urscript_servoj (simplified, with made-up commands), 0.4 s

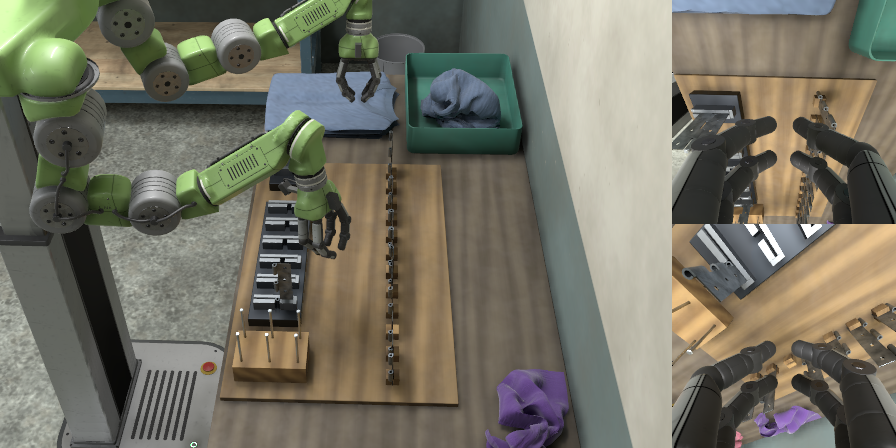R joints -9 -19 85 54 47 -143 5, 523 -166 195, 20 -13 -97, 55 83 0, 14, tips 18 -15 147, 18 15 147, -18 15 147, -18 -14 146. L joints 22 20 67 26 120 165 -90, 566 332 219, 0 -25 -97, 100 0 0, 14, tips 18 15 146, 18 -15 146, -18 -14 146, -18 14 146. Torso joints 759. Base. Camera 611 -1375 1369, -4 73 -68, 100 5 -2
right: servoj([-0.1616, -0.3238, 1.4922, 0.9482, 0.8125, -2.5033, 0.0882])
right: rq_move(227)
right: set_thumb([0.018, -0.015, 0.147])
right: set_index([0.018, 0.015, 0.147])
right: set_middle([-0.018, 0.015, 0.147])
right: set_ring([-0.018, -0.014, 0.146])
left: servoj([0.3869, 0.3550, 1.1720, 0.4545, 2.1018, 2.8739, -1.5745])
left: rq_move(226)
left: set_thumb([0.018, 0.015, 0.146])
left: set_index([0.018, -0.015, 0.146])
left: set_middle([-0.018, -0.014, 0.146])
left: set_ring([-0.018, 0.014, 0.146])
set_torso([0.759])
set_base([0.000, 0.000, 0.0000])

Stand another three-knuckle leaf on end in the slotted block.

right: servoj([-0.2095, 0.1047, 1.3231, 0.5415, 0.6678, -2.4109, 0.5431])
right: rq_move(226)
right: set_thumb([0.018, -0.014, 0.147])
right: set_middle([-0.018, 0.014, 0.147])
right: set_ring([-0.018, -0.014, 0.147])
left: servoj([0.3875, 0.3551, 1.1732, 0.4523, 2.1017, 2.8747, -1.5757])
left: set_middle([-0.018, -0.015, 0.146])
left: set_ring([-0.018, 0.015, 0.146])
